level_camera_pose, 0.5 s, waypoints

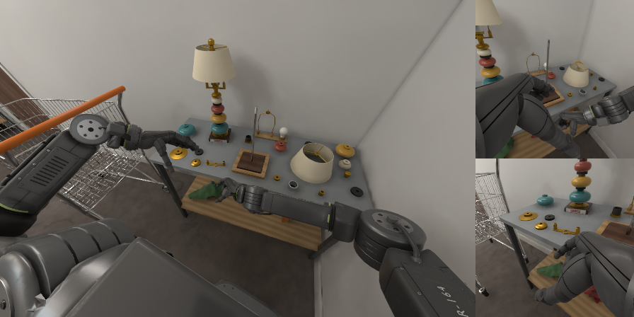R -79 542 342, -68 73 -1, -3 -1 100, 38, tips 13 5 105, 13 74 105, 5 37 62, -8 34 56, -18 33 50. L -152 316 314, 63 70 -33, -48 2 -87, 81, tips 13 10 103, 18 -89 104, 3 -90 105, -11 -90 102, -24 -88 86. Base. Head 27 46. Camera 611, 0 71 70, 100 0 0
R480635336432573499497499600038t500500500i500500500m500500500r500500500l500500500 L462579328563570467452502413081t500500500i500500500m500500500r500500500l500500500 B500500500 E500500

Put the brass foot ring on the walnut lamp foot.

R480636336432573499497499600037m500499500 L462579329563570466452502413081 B578599536
